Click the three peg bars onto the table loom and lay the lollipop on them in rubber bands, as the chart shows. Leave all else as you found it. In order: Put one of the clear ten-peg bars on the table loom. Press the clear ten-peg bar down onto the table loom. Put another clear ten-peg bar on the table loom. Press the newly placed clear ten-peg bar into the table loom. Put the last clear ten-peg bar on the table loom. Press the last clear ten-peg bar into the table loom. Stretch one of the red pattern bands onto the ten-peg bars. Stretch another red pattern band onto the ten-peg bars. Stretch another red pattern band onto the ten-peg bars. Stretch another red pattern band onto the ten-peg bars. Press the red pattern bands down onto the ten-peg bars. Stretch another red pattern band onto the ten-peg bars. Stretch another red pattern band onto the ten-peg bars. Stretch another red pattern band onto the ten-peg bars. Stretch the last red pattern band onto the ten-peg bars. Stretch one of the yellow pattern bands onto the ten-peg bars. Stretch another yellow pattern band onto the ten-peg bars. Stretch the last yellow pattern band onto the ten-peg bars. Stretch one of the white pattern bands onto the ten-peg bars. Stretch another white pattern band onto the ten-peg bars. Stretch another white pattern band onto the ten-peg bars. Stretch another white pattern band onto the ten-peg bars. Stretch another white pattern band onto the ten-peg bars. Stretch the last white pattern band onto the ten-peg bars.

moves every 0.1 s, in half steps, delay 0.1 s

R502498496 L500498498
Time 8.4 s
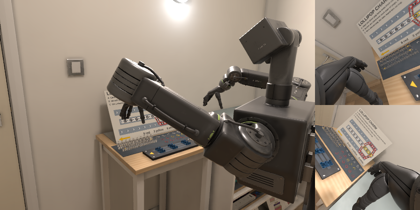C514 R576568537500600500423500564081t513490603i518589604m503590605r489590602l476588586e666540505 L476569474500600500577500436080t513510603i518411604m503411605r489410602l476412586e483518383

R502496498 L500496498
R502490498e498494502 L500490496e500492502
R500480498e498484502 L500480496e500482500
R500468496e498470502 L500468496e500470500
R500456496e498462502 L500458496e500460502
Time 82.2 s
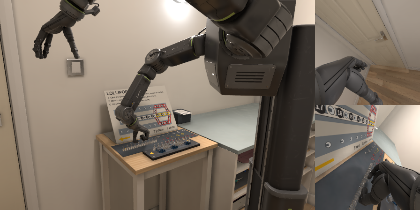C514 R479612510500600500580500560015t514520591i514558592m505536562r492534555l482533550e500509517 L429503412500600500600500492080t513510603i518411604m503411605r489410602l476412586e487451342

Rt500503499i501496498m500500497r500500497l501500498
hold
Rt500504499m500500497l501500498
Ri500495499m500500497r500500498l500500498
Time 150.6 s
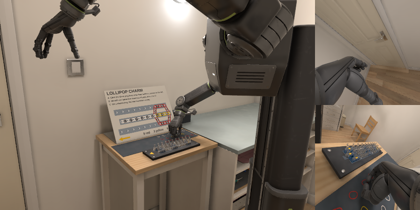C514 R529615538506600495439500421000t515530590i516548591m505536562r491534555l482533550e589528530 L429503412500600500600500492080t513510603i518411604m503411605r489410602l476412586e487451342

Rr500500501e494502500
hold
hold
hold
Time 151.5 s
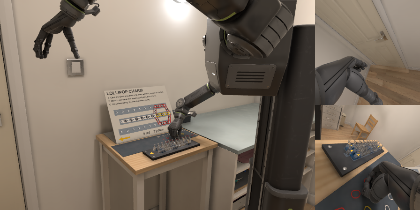C514 R529618538506600496439501421000t515534590i516545592m505536563r492534555l482533550e588529530 L429503412500600500600500492080t513510603i518411604m503411605r489410602l476412586e487451342

Ri501496499
Rt500504500i501496499
Rt500504500i500495499
Rt500501499i500498499
Rt501504497i501495497m500500498r500500498l500500499
Rt501505496m500500497l500500498
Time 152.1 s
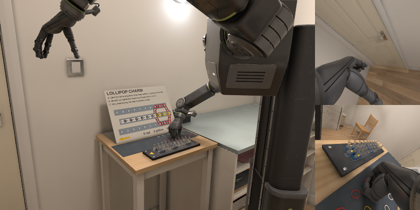C514 R529618538506600496439501421000t514535591i516543593m505536563r492534555l482533550e588529530 L429503412500600500600500492080t513510603i518411604m503411605r489410602l476412586e487451342

Ri501495497r500500497
R502498498m500500497l500500498
R502492498t500506497m500500497r500500498l501500498
R500486496r500500498
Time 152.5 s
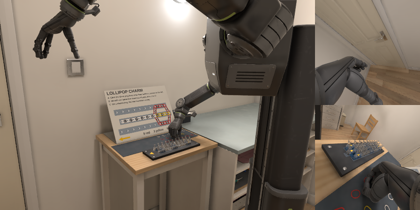C514 R529618538506600496439501421000t515535591i517543592m505536560r492534553l482533548e588529530 L429503412500600500600500492080t513510603i518411604m503411605r489410602l476412586e487451342

R498482494m500500497r500500498l500500498
R496482492r500500498l500500498
R494484488m500500498r500501498
R494488486m500501498l500501499
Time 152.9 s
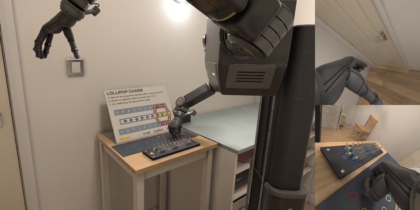C514 R528615537506600496439501421000t515535591i517543592m505537556r492534550l482533545e589528530 L429503412500600500600500492080t513510603i518411604m503411605r489410602l476412586e487451342

R492492486l500501499
R492496488r500501499
R494500490l500501499
R498504494
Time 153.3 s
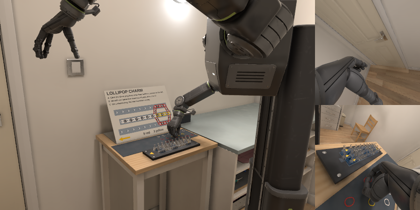C514 R527614535506600496439501421000t515535591i517543592m505538554r492535549l482534544e589527530 L429503412500600500600500492080t513510603i518411604m503411605r489410602l476412586e487451342

hold
hold
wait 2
Rt500504498i500496498m500500501l500500501
Rt500501499i499500499m500499504r500500502
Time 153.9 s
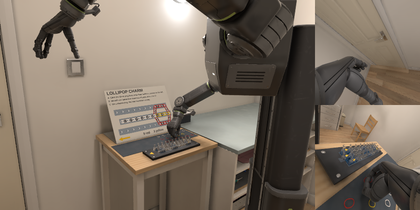C514 R526615535506600496439501421000t515535591i517543592m505538554r492535549l482535544e589528530 L429503412500600500600500492080t513510603i518411604m503411605r489410602l476412586e487451342

Rt500498499i499503499m500499507r500499506l500499503
Rt500497500i499504500l501498505
Ri499504500m500500504
Rt500498500i500502500
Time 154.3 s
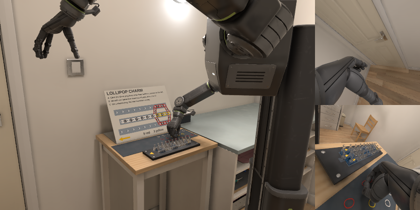C514 R526615535506600496439501421000t514533590i516546591m505536560r492534553l482534547e589528530 L429503412500600500600500492080t513510603i518411604m503411605r489410602l476412586e487451342

Rm500500502r500500501l500500502
Rl500500501
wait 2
Rt500503500i500497500
Rt500504500i500496500
Rt500504500i500496500
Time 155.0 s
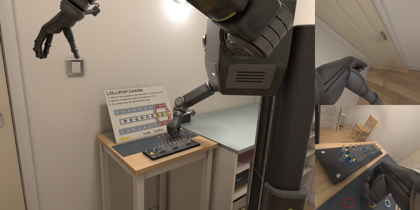C514 R526615535506600496439501421000t514533590i516546592m505536563r492534555l482533550e589528530 L429503412500600500600500492080t513510603i518411604m503411605r489410602l476412586e487451342

Rt500499500i500499500
Rt501503498i501497498m500500499r500500499l500500499
Rt501505497i501494497m500500497r500500497l500500498
Rt501506497
Rt500502499i500498499m500500497l501500498
Rm500500497r500500498l501500498
R502496498
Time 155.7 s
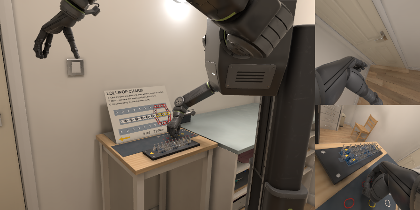C514 R526615535506600496439501421000t514535590i516544591m506536560r492534552l482533548e589528530 L429503412500600500600500492080t513510603i518411604m503411605r489410602l476412586e487451342

R502492498m500500498l500501499
R502484498r499501499
R502478498
R502474498
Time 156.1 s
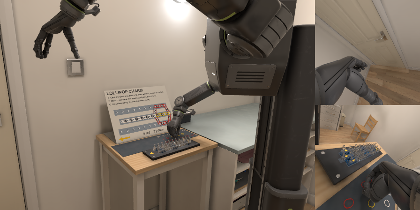C514 R526614535506600496439501421000t514535590i516544591m506536557r492534551l482534546e589527530 L429503412500600500600500492080t513510603i518411604m503411605r489410602l476412586e487451342

R500474498
R502478498
R502484498
R502490498
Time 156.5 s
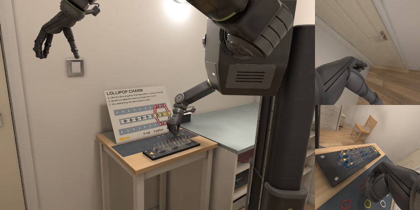C514 R526610535506600496439501421000t514535590i516544591m506536557r491535551l482534546e591525531 L429503412500600500600500492080t513510603i518411604m503411605r489410602l476412586e487451342

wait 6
Rt500501499
hold
Ri500499499
hold
hold
R494494494500498502500
R484488488500496502500t500499500i500502500m500500502r500500501l500500501
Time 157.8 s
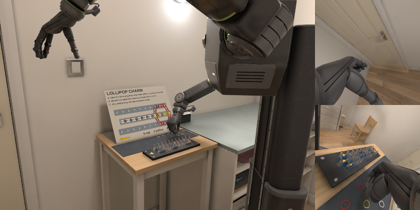C514 R526609535506600496439501421000t514534590i516544591m506536557r491535551l482534546e591524531 L429503412500600500600500492080t513510603i518411604m503411605r489410602l476412586e487451342

R470480482500494500500t500495501i499506501m500500504r500499504
R460476477500492500500t500492501i499508501e472490520
R456482477500490500500m499500504r500499504l500500501
R458494477500490502500r500500502l500500501
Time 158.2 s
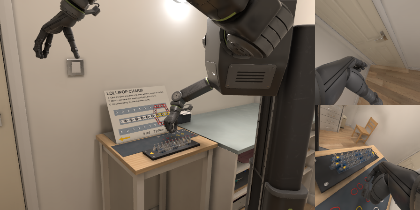C514 R521606532506600496442500419002t514529590i515550592m506536561r491534554l482534547e589523533 L429503412500600500600500492080t513510603i518411604m503411605r489410602l476412586e487451342

R466512481l500500501
R474526482l500500501
R482528488
R490522490
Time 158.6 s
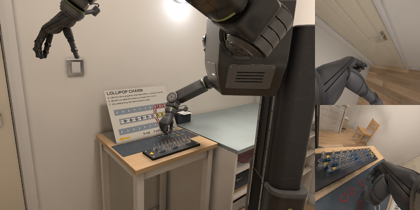C514 R515609529505600496445500417006t514526591i515552592m505536563r491534555l482534549e584525534 L429503412500600500600500492080t513510603i518411604m503411605r489410602l476412586e487451342

R496512494500500500500
hold
hold
hold
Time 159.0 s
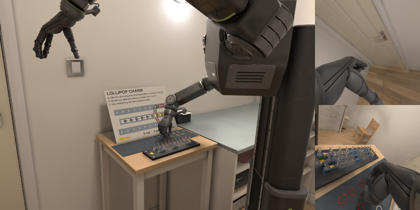C514 R514611529505600496445500417006t514526591i515552592m505536563r491534556l482534549e582528533 L429503412500600500600500492080t513510603i518411604m503411605r489410602l476412586e487451342

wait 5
R502508496i500499499l501499501
R502520494t501504499i501496498m500500499r500500499
R500528494t500502500i500497500m501500500r501500500
R500530494i500499500r501500500
R502526496t500503499i500497499m500500498r500500498l500500499
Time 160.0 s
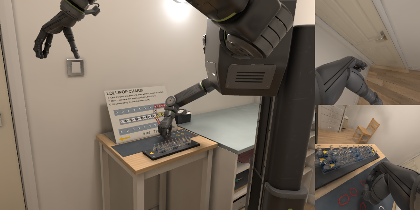C514 R514614528506600496445500417002t515528590i516550591m505536562r492534555l482533550e581530532 L429503412500600500600500492080t513510603i518411604m503411605r489410602l476412586e487451342

R502522496t500499500i500499500m499500500r499500500l500500501
R502512498500498500500t500501499i500497499r499500500l500500499
Rt500500501i500501501m500500501r500500501l500500501
Rt500502500i500499500
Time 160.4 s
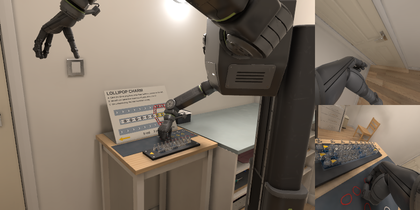C514 R514618528506600496445500417001t514529590i515548591m505536562r491534555l482533550e580533531 L429503412500600500600500492080t513510603i518411604m503411605r489410602l476412586e487451342

Rt500501501i500501501
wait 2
Rt500504500i500496500
hold
Rt500504500i500495500
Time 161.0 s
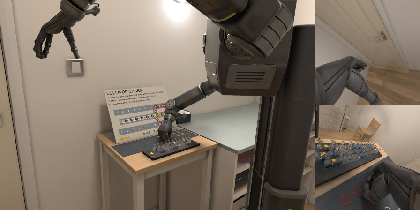C514 R514618528506600496445500416000t514531590i516548592m505536562r492534555l482533550e579533531 L429503412500600500600500492080t513510603i518411604m503411605r489410602l476412586e487451342

Rt500504500i501496500
Ri501496499
Rt500504500i501496499
Rt500504500i500495499
Rt500504500
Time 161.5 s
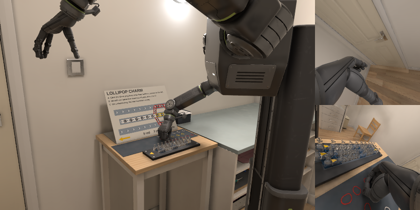C514 R514618528506600496445500416000t514535591i516543592m505536562r492534555l482533550e579533531 L429503412500600500600500492080t513510603i518411604m503411605r489410602l476412586e487451342

Rt500502498i500497498
Rt501505496i501494496m500500498r500500498l500500498
Rt501506496m500500497l501500498
Rr500500497
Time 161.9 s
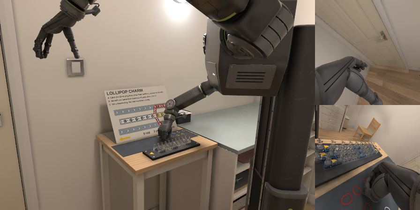C514 R514618528506600496445500416000t514535591i516543592m505536562r492534555l482533550e579533531 L429503412500600500600500492080t513510603i518411604m503411605r489410602l476412586e487451342

Rt501506497m500500497l501500498
Rm500500497r500500498
Rr500500498l500500498
Rm500500497r500500498l500500498
Rr500500498
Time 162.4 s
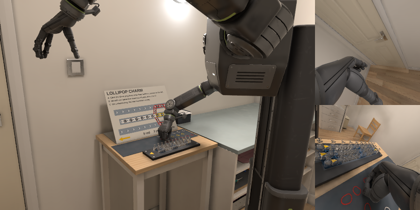C514 R514618528506600496445500416000t514535591i516543592m505536556r492534551l482533546e579533531 L429503412500600500600500492080t513510603i518411604m503411605r489410602l476412586e487451342

R502496498r500501498l500501498
R500490498m500501499
R498486496
R498484492r499501499l500501499
R496484488
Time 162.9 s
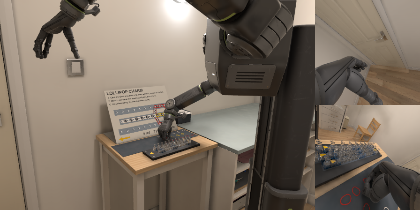C514 R514617528506600496445500416000t514535591i516543592m505537554r492535549l482534544e580532531 L429503412500600500600500492080t513510603i518411604m503411605r489410602l476412586e487451342

R494486486
R494490486
R494496488
R496500490
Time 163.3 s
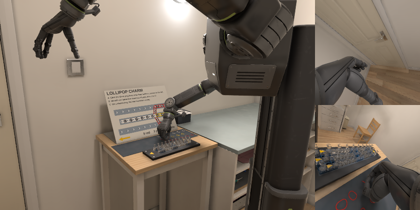C514 R513615526506600496445500416000t514535591i516543592m505537554r491535548l482535544e580531532 L429503412500600500600500492080t513510603i518411604m503411605r489410602l476412586e487451342

R498504494
R500504496
hold
hold
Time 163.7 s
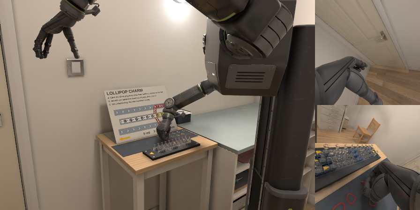C514 R512615525506600496445500416000t514535591i516543592m505537554r491535548l482535544e580532532 L429503412500600500600500492080t513510603i518411604m503411605r489410602l476412586e487451342

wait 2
Rt501504498i501497498m500500502r500500501l500500501
Rt501500499i500501499m500499504r500499504
Rt500497499i499504499r501498504l500499503
Ri499505500m500499506r500499505l500499503
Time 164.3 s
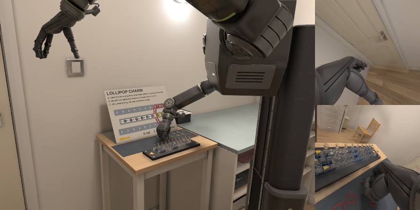C514 R512615525506600496445500416000t514535591i516544592m505537557r491534551l482535545e580532531 L429503412500600500600500492080t513510603i518411604m503411605r489410602l476412586e487451342

Rt500497500m500500505r500500504
hold
Rl500500501
Ri500499500l500500501
Ri500499500l500500501
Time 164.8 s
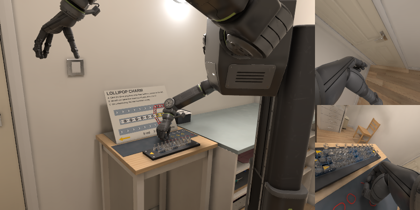C514 R512615525506600496445500416000t514531590i515548592m506536562r491534555l481534548e580532531 L429503412500600500600500492080t513510603i518411604m503411605r489410602l476412586e487451342

Rl500500501
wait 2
Rt500505500i501495499l501499501
hold
Ri501495499
Rt500504500i500496499
Rt500504500i500495499
Rt500505499
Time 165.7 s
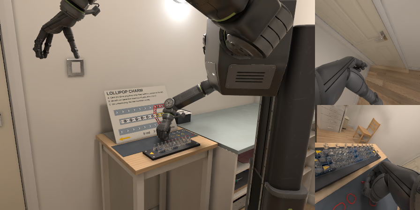C514 R512615525506600496445500416000t514535591i516544592m506536562r491534555l482533550e580532531 L429503412500600500600500492080t513510603i518411604m503411605r489410602l476412586e487451342

Ri501497499
Rt501505497i501496497m500500499
Rt502508495i502493495m500500497r500500497l500500498
R502494498l501500498
R502488498m500500497
R502480498m500500497r500500498l501501498
